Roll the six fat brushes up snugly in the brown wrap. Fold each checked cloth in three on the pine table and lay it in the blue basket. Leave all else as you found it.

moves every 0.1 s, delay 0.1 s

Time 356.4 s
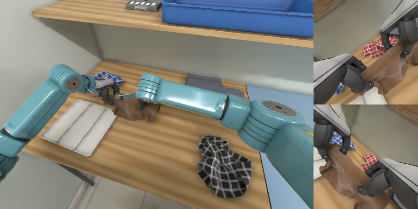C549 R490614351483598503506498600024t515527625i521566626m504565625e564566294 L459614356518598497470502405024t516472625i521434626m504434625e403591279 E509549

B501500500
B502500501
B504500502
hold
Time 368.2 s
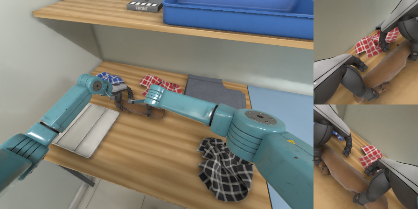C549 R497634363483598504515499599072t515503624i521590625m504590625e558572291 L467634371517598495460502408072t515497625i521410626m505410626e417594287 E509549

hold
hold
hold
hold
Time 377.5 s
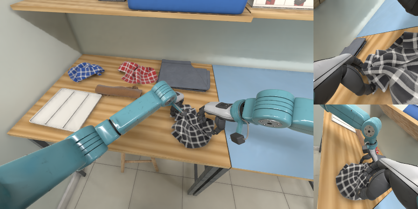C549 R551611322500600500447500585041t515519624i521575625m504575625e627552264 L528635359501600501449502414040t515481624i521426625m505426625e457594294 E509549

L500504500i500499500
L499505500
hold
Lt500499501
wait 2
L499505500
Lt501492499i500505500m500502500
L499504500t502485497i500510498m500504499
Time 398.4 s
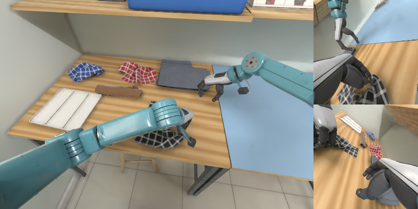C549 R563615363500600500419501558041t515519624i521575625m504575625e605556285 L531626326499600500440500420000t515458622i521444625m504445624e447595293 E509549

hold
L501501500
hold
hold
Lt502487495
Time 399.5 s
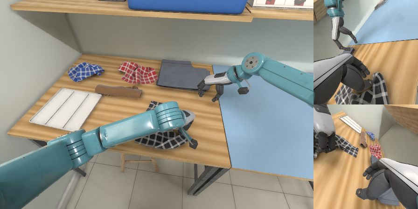C549 R563615363500600500419501558041t515519624i521575625m504575625e605556285 L532627326500600500440500420029t515475624i521431625m504431625e447596293 E509549

hold
hold
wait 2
R495500501500499500500 L498495500500499500500t500503500i500497500m500498500
R488500502i500499500 L497488501500498500500t500505500i500496500m500496500e498495505
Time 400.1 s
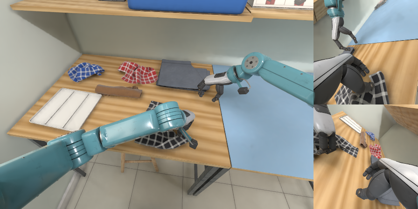C549 R562615363500600500418501558041t515519624i521575625m504575625e604556285 L532626326500600500440500420031t515476624i521430625m504430625e447596293 E509549

R479500503500497500500 L494480501500497500500e498492507
R473500504500496500500 L490476501499496500500e496493507
R466500505501496501500 L480479502500494499500t500501500
R462500506501495500500 L470487502500493499500
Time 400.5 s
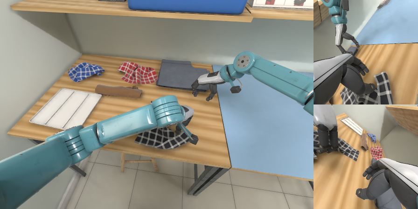C549 R553616365500600500416500554041t515519624i521575625m504575625e597557289 L528618327500600500444500417039t515480624i521427625m504426625e444593296 E509549

R460500506502494500500e472499512 L463494501500492500500
R460501505503493500500e472499511 L459499501500492500500
R461503505505492499500 L458501502501491500500
R460505505507491498500 L458502502500491500500
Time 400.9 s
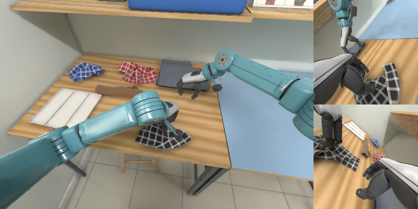C549 R536616367500600503411499546041t515519624i521575625m504575625e585557293 L512616327501600501454501411039t515480624i521427625m504426625e431594292 E509549

R460505505508491499500 L458501502500492500500
R461505505508491499500 L458502502500492500500
R463506505507492499500 L462505502500492501500e468496488
R466509504507493499500 L468510502500493501500e472496488
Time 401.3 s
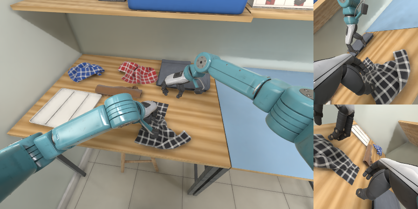C549 R519618370501599514406496534041t515519624i521575625m504575625e572560295 L494617328501600501466502406039t515480624i521427625m504426625e417594287 E509549

R477515503505495499500 L480518502500496500500
R488520502503497499500 L491524501500498500500
R495519501 L498523500
R499514500 L500517499
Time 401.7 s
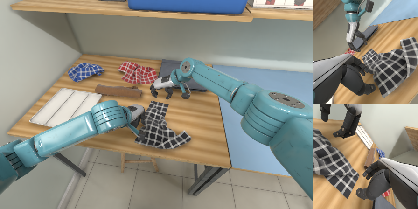C549 R510626371501598520404496527041t515519624i521575625m504575625e562563295 L487626329501600501471501404039t515480624i521427625m504426625e411595282 E509549

R500508500 L500508500
R500503500
L500500500
hold
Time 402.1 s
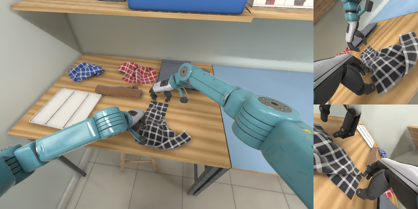C549 R510628371501598520404496527041t515519624i521575625m504575625e561564294 L487628329501600501471502404039t515480624i521427625m504426625e411595281 E509549

hold
R501501500 L501502500
R501504500 L501504500
R501507500 L501507500501500500500
R500509500 L501509500
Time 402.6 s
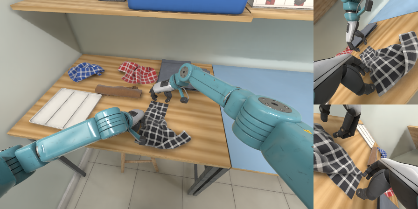C549 R511629371501598520404496527041t515519624i521575625m504575625e560565294 L487629329501600502471502404039t515480624i521427625m504426625e411596280 E509549

R501510500 L500510500
R501510500500499500500 L500509500
R501508501 L501508499
R500505500e480497498 L501505499
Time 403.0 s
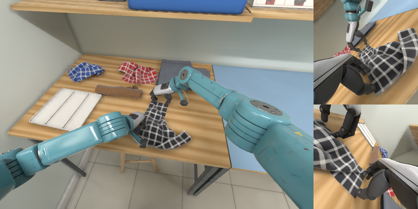C549 R511633371501598520404495527041t515519624i521575625m504575625e553565293 L487633329501600502471502404039t515480624i521427625m504426625e411597279 E509549

Re489498499 L500502500
hold
hold
R500500500
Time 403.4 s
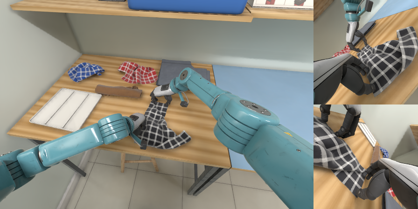C549 R511634371501598520404495526041t515519624i521575625m504575625e550565293 L487634328501600502471502404039t515480624i521427625m504426625e411597278 E509549

hold
R500502499 L500502500
L500503500
hold
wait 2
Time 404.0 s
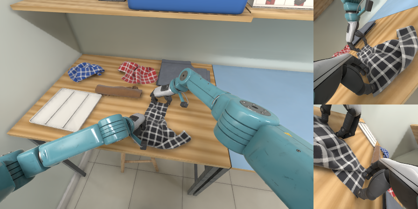C549 R511634371501598520404496526041t515519624i521575625m504575625e550565293 L487634328501600502471502404039t515480624i521427625m504426625e411597278 E509549

R500501500t500502500 L500501501t500498500i500501500
R500502499t500508499i500496499m500498499 L500502501t500493499i500504499m500502499
R499502499t500502500i500499500m500499500 L501503501t500498500i500501500m500501500
Rt501508499i500495500m500497500 Lt500494499i500504500m500503500
Rt500500501i500500501m500500501 Lt500492498i500506499m500503499
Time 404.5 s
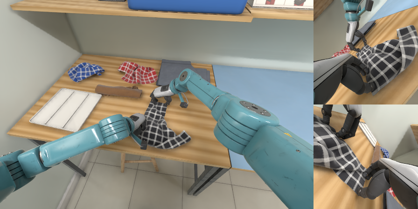C549 R511635371501598520404496526032t515525624i521571625m504573625e550565293 L487635329501600503471503404031t515475624i521430625m504428625e412597278 E509549

Rt500497500i500501500m500499500 Lt500493499m500503500
Rt500494501i500502500 Lt500497500i500503500
R501501500e495499499 Lt500501501i500500501
Rt500496501e495498499 Lt500502501m500501500
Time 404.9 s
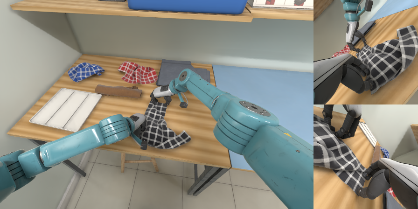C549 R511635371501598520404496527036t515522624i521573625m504573625e549565293 L488635329501600503471503404024t515471623i521434625m504431625e412597278 E509549

hold
Rt501497500 Lm500501500
Lt500501500m500501500
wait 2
Lt500501500
R500501501
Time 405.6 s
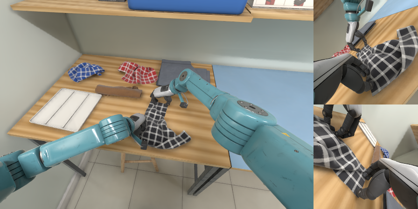C549 R511635371501598520404496527038t515520624i521573625m504573625e549565293 L488635329501600503471503404025t515473624i521434625m504432625e412597278 E509549

hold
R501501501
Rt501500500e499501501
R500501501e491498500
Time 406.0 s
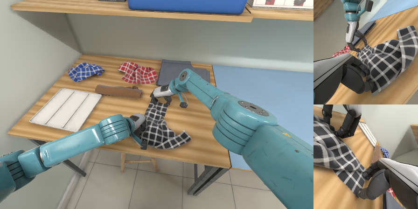C549 R511634371501598520404496527038t515520624i521573625m504573625e549565293 L488635329501600503471503404026t515473624i521434625m504432625e412597278 E509549

Re488497500
Rt500500501
hold
Re495499500
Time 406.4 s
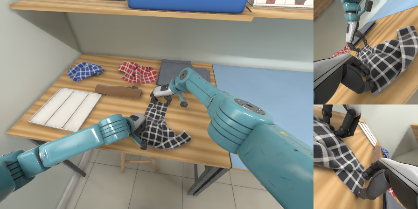C549 R511634371501598520404496526039t516519625i521573625m504573625e546563292 L488634329501600503471503404026t515473624i521434625m504432625e412597278 E509549

Rt500501500
Rt500501500
hold
Rt500501500
hold
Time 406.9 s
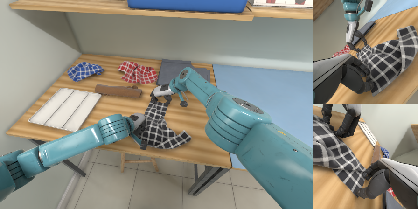C549 R511633371501598520404496527037t515520625i521573625m504573625e545562292 L487634328501600503471503404026t515473624i521434625m504432625e412597278 E509549

hold
Rt499502499
R500502500t499503499
R500503500 L499503500
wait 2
R499503501 L500504500
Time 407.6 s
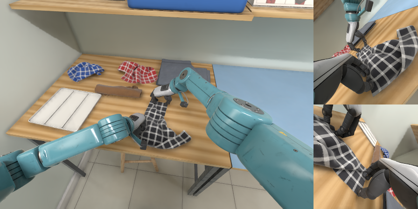C549 R511634371501598520404496527036t514522624i521573625m504573625e545563292 L487634329501600503471503404026t515473624i521434625m504432625e411597278 E509549

Rt501500500
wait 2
Rt502500501
Rt502499501
Rt501503500i500498500m500499500
Rt501499500i500499500
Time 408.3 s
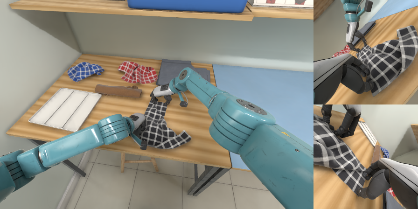C549 R511634371502598520404496527034t514522624i521571625m504572625e547564293 L488634329501600503471503404026t515474624i521434625m504432625e412597278 E509549

Rt501501500i500498500m500498500 Lt500501500i501499500
Rt501505500i500498500m500499500 Li501498500m500499500
R499503500t501512498i500494499m500497499 Lt500501501m500500501
R499503500500500501500t502519496i500490498m500495499 L500504501i500498501
R498503500t502517496i500490498m500494499
Rt502511497i500492498m500495499 L500504501t501493499i500503500m500503499
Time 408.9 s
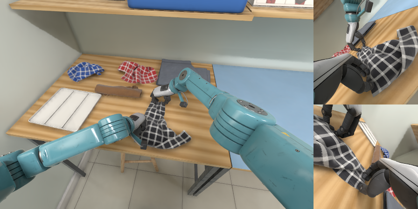C549 R510634371501598520404495527011t516538621i521562623m504567624e548564293 L488634329501600503471503404026t515474624i521434625m504432626e412597279 E509549

R500502500i500495499m500496499 L499504501t501486496i500507498m500506498
R500502500t500499501i500499500m500498500 L499504501t501486496
Rt499494503i500502502m500500501 Lt500494498i500504499m500503499
Ri500503502 Lt500502501i500499501m500500501
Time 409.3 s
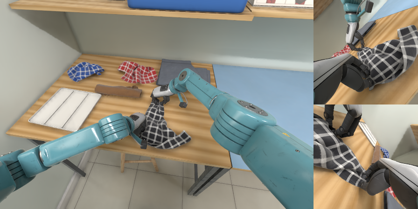C549 R510634371501598520404495527006t516540621i521559623m504564624e548565293 L488634329501600503471503404008t516461621i521439623m504437624e412597278 E509549

Rt499495502m500500501 Lt500505502i500498501
Rt500496501 Lt500505502i500498501
Rt500495501i500503501
Lt500503501
Ri500504501 Li500498501
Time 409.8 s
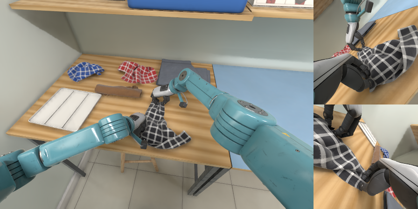C549 R510634371501598520404495527011t515536622i521560624m504564625e548564293 L488634329501600503471503404015t515467624i521439624m504437625e412597279 E509549

Lt500503501
hold
Rt500501501i500500501m500498500 Lt500498500i500500501m500501500
Rt501507499i500496499m500496499 L500503501t500495499i500502500m500502499
R501503500t502513496i500492498m500495498 Lt501489497i500505499m500504499
Rt502513495i500491497m500495498 L500504502t501486495i500508498m500506498
Rt501509497m500496499 Lt501488496i500508498
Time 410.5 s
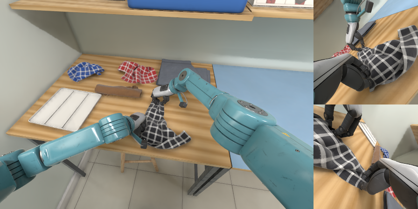C549 R510634371500598520404495527002t516542621i521557624m504560624e548564292 L488634329501600503471503404005t516461622i521441624m504439624e412597279 E509549

R502503500
L500504501i499507498m501502500
R502504500t500509497i500492498m500496499 Lt503491497m501503499
L500504501t503491497i499507498
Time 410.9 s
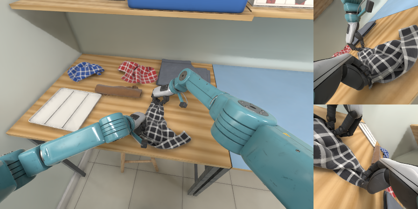C549 R510634371500598521404495527001t517543622i521558624m504559624e549565293 L488634330501600503471503404000t514458621i521443624m504443624e412597279 E509549

Li500508498
Rt500510496i499491497m501495498 L500504502t503490497
R503504499 Lm500503499
L500504501
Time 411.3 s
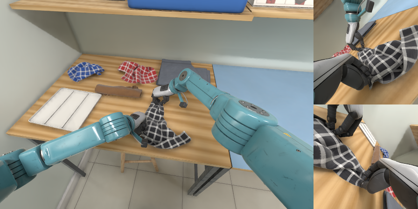C549 R510634371500598520404495526000t517543622i520558624m504558624e549565293 L488634331501600503471503404000t513458622i522444624m505443623e412597279 E509549

R502504500 Lt503489496i499508497m500504499
hold
hold
R502503500
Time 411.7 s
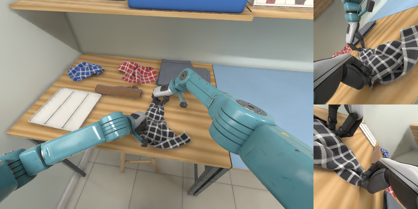C549 R510634371500598520404494527000t517543622i520558624m505558624e547564293 L488634331501600503471503404000t513458622i522444624m504444624e412597279 E509549

hold
hold
R502501500 L500501500
R501499501t500511496i500490497 L500499500t504488496i499509497m500504499
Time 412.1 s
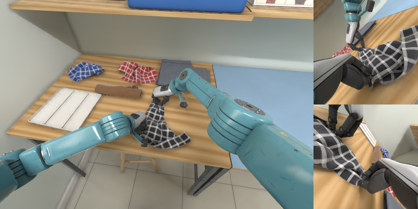C549 R510634371500598520404495527000t517543622i520558624m505558624e545563292 L488634331501600503471503404000t513458622i521444624m504444624e412597279 E509549

R500497501 L500497501t503487495
R500496501t500509497i500492497 L500496501t503487495
Rt499504499i500495498m500498500 L500497500i499510496m500504498
R500499500t499502499i500496499m500499500
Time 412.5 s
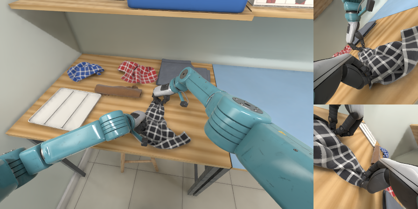C549 R511633371501598520404495527000t517542622i520557625m505557624e544562292 L488633330501600502471502404000t514458622i521445624m504445624e413597280 E509549

Lt503487495
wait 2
Lm500503499
R500498500 L500498500
R500493499e503495499 L500494500e499493500
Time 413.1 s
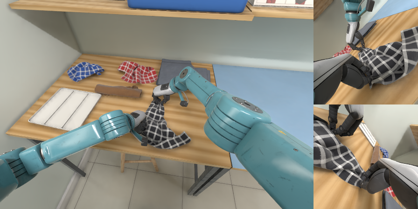C549 R511633371501598520404495527001t516541623i520556625m505557624e544562292 L488632330501600502471502404000t514457622i521445624m504446623e413597280 E509549

R500490499e505493498 L500491500t503486495e500489499
R501493499e510497499 L500494500e500492498
R500500499e508502500 Lm500503499
Li499511496
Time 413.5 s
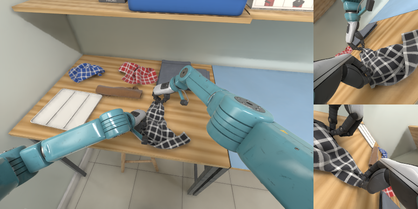C549 R511632372501598520404495527001t516541623i520556625m505557624e547563293 L488632332501600502471502404000t514457623i521444625m504446624e413597281 E509549

Lt503486494m501504499
hold
hold
Li498512495
hold
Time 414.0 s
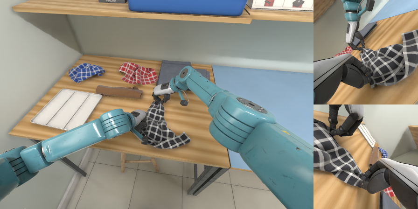C549 R511632372501598520404495527001t516541623i520556625m505557624e547563293 L488632331501600502471502404000t514457623i521445625m505447624e413596280 E509549

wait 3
R501499501
R502495502499502500500
R505491504498504501500e512499503
R506487506498505501500e522500504
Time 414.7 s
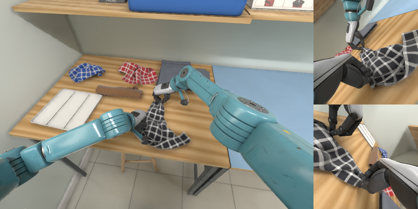C549 R511631372501598519404495528001t516541623i520556625m505557624e549562293 L488632331501600502471502404000t514457623i520445625m505447624e413596280 E509549

R509485506497506501500e527500505
R510483505496507501500e528498504
R511481502496509501500e533497504
R512481498495510501500e536496502
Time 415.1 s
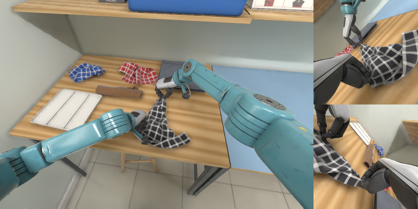C549 R516623374502599514408496540001t516541623i520556625m505557624e562562295 L488632331501600502471502404000t514457623i520445625m505447624e413596280 E509549

R513482493495510501500e536495500
R512485490495510501500e535495499
R511486488495510502500t500505499i500496499m500498500
R510490485495509502500t500504499i500497499
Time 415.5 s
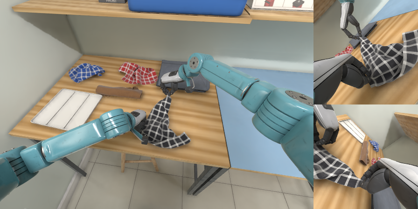C549 R521617370502600507415498553001t516541623i520556625m505557624e577560295 L488633332501600502471502404000t514457623i520445625m505447624e413597281 E509549

R509491485495508502500t500506498i500495498
R507494486496506501500t500508497i500493497m500497498
R505496489497505501500t500510496i500492497m500496498
R504498492498503501500t500504499i500496499m500498499
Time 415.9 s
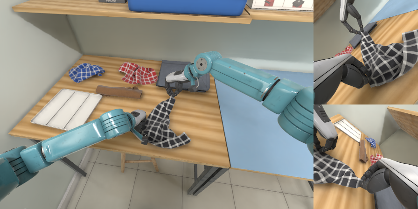C549 R524614364500600501421500561000t516542623i521556625m505557625e586558293 L488633331501600502471502404000t514457623i520445625m505447624e413597280 E509549

hold
R500500499499500500500
hold
hold
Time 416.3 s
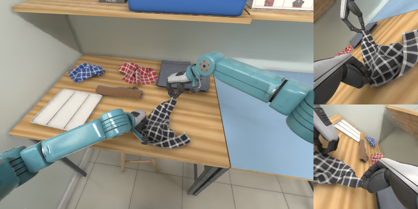C549 R525613363500600500422500562000t516541623i521557625m505557625e587558293 L488633331501600502471502404000t514457623i520445625m505447624e413596280 E509549

hold
hold
R502498499500502500500 L500497501500502500500
R504496498500503500500 L501493502500504500500
R507493497500506500500 L503488504500507500500
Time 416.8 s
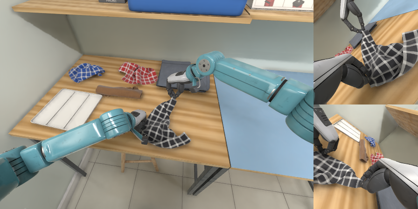C549 R525613363500600500423500563000t516541623i521557625m505557625e588557292 L488632332501600502469502405000t514457623i520445625m505447624e412596281 E509549

R509491496500508500500 L504484505499510501500
R511489495500510500500 L504480506499512501500
R513488494500511500500 L505478507500512500500
R513487494500511500500e518487494 L505477508500513500500
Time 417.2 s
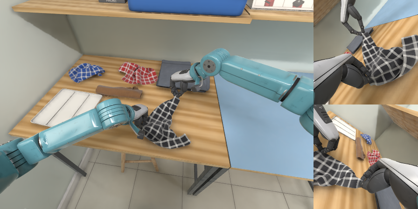C549 R530608361500600500433500574000t516541623i521557625m505557625e595554290 L490623334500600502453502412000t514457623i520445625m505447624e412591286 E509549

R513487493500511500500 L505476508499513500500
R513486493500511500500 L505476508499513500500
R513485493500511500500 L505476508499513500500
R513482494501511500500 L506475508500512500500
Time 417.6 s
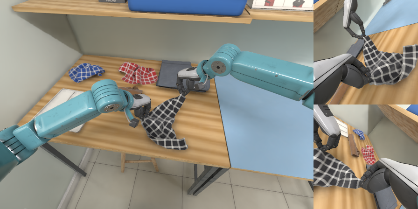C549 R536602358500600500446500584000t516541623i521556625m505557625e602549288 L492613338500600500437501422000t514457623i520445625m505447624e412585292 E509549

R513481493501511500500 L506474509500511500500m500504498
R513479492502511501500 L507472510501511499500
R513478492502511501500 L508470511501510498500
R513477492502511500500 L508469511501510498500
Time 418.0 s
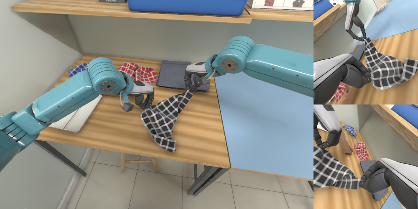C549 R541594355499600503459497591000t516541623i521556625m505557625e608545284 L495602341501600501426502432000t513457623i520445625m504447624e414579298 E509549

R512477492502511500500 L507469511501510498500
R512477492502511501500 L507469511502509498500
R513477492502511501500e509486493 L508469511502509498500
R513477492501511500500 L508469511501510498500
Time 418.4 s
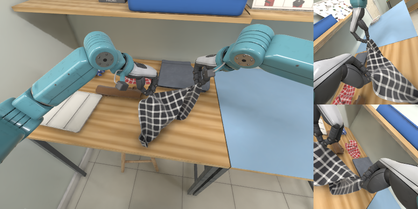C549 R547583351499600507476493597000t516541623i521556625m505557625e612540281 L499587347505600503417506445000t513457623i520445625m504447624e418572304 E509549

R512477492501511500500 L508469512501510498500
R510479493502510501500 L507472511501508498500
R510482494502509501500 L506476509501507499500
R507486495501506500500 L504482506501506499500
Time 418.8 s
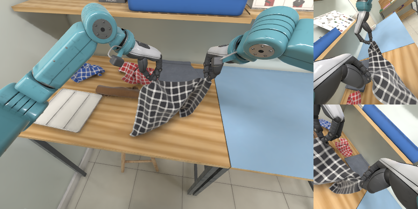C549 R551575349499600509490491599000t516541623i521556625m505557625e615536279 L502576351508600503411509455000t513457623i520445625m504447624e423566309 E509549

R504491497500504500500 L503488504501504499500
R502496499 L501494502
hold
hold
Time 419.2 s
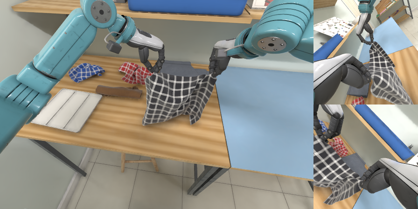C549 R553572347499600510495490599000t516541623i521556625m505557625e615535278 L503572352509600504409510460000t513457623i520445625m504447624e425564310 E509549

hold
hold
hold
hold
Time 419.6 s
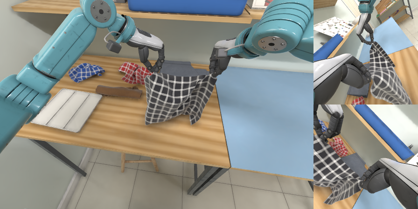C549 R553572347499600510495490599000t516541623i521556625m505557625e615535278 L503572352509600504409510460000t513457623i520445625m504447624e425564310 E509549

hold
hold
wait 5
R501497501501500500500 L500497502
R503494503501501500500 L500494505500500499500
